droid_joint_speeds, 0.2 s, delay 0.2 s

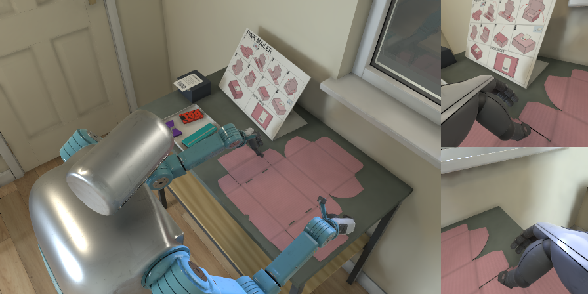R joints 36 6 -4 79 9 -56 69, 678 -218 43, 45 60 -66, 68 -71 -18, 50, tips 15 14 124, 21 79 126, 4 79 125. L joints 42 0 -13 74 -12 -67 81, 682 170 40, 41 -42 -81, -59 -80 11, 49, tips 15 -15 124, 21 -79 125, 4 -80 125. Torso joints 284. Base. Camera -59 -551 1173, 41 54 -74, 80 -61 0

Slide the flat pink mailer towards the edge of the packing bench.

[0.00, 0.05, -0.06, -0.05, 0.03, 0.06, 0.05, 0.48, 0.000, 0.000, 0.000, 0.000, 0.000, 0.000, 0.000, 0.000, 0.000, 0.02, 0.04, -0.07, -0.06, 0.04, 0.04, 0.07, 0.48, 0.000, 0.000, 0.000, 0.000, 0.000, 0.000, 0.000, 0.000, 0.000, -0.002, 0.000, 0.000, 0.00]
